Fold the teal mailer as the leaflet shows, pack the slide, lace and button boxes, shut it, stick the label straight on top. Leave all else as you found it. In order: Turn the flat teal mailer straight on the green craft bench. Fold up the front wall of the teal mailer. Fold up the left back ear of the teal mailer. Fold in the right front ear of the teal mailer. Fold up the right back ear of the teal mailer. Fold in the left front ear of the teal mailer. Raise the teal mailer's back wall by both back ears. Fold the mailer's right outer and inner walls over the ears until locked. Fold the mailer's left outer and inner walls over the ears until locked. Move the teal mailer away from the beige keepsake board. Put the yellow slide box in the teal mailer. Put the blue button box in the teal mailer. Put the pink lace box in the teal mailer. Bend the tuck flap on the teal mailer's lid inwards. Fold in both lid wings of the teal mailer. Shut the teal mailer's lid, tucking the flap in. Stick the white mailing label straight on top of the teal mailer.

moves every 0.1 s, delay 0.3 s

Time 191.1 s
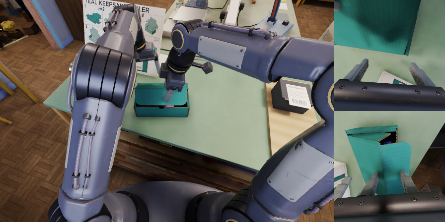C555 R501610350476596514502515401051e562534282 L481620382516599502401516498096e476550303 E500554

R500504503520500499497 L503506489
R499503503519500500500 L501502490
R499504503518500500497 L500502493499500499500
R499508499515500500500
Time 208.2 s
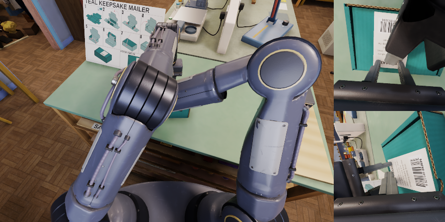C555 R502622367527556579482583447000e549546306 L501627372500600501400500497040e492552295 E500554

R500502472
R500502469
R500502468
R500502477e500498497
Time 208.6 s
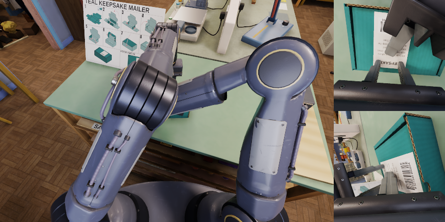C555 R502625363526557578481582446000e549546306 L501627371500600501400500497040e492552295 E500554

R501501489
hold
R500501498
R501500498499500500512 L500505500499500500513
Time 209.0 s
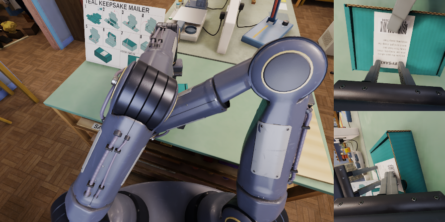C555 R502626351526556578481583447000e548544303 L501627372500600501400500497040e492552295 E500554

R506489498 L500493499
R514474499500500499538 L499477499500500500539
R526466499 L498463496e495491493
R536468499500500500540 L497459493501500500540e494490492
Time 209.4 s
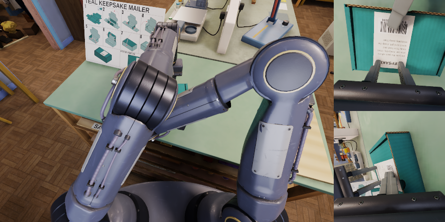C555 R502626350526557578481582446000e548544303 L501627371500600500400500497041e492552295 E500554

R541472499500500500540 L497460491500500500529e492491493
R543473500500500500540 L496460492e491492494
R542473500500500500540 L497472494
R541474500500501500540 L498488497
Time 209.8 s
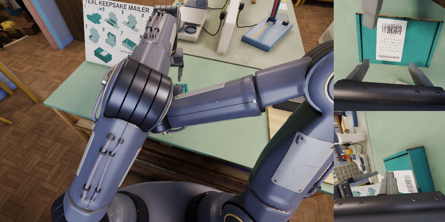C555 R514613350526557578482582446000e561538292 L500613370500600501400500497098e490549292 E500554

R529481499500500500540
R512491499500500500540 L499500499
R501498499500500499540
R499500500500500499533
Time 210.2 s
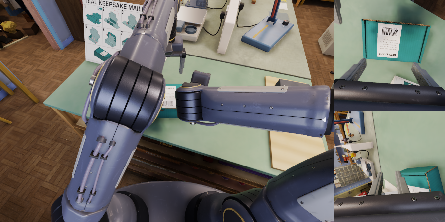C555 R532602351526557578481582446035e576534272 L499603368500600500400500497105e487546290 E500554

hold
hold
hold
hold
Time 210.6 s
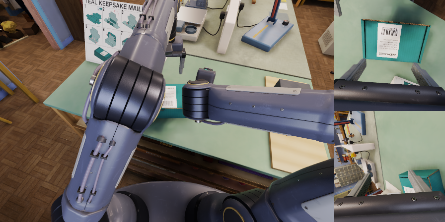C555 R533601351526557578482582445085e578534267 L499603368500600500400500497105e487546290 E500554

hold
hold
R499500499
hold
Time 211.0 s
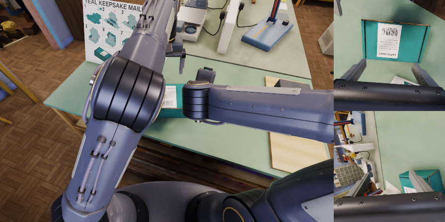C555 R533601351526557578482582445090e578534268 L499603368500600500400500497105e487546290 E500554

hold
hold
hold
hold
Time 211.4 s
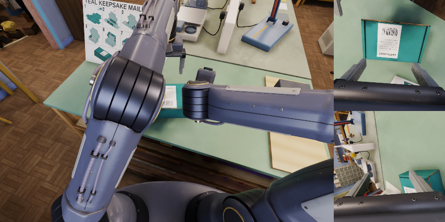C555 R533601351526557578482582445090e578534268 L499603368500600500400500497105e487546290 E500554

done
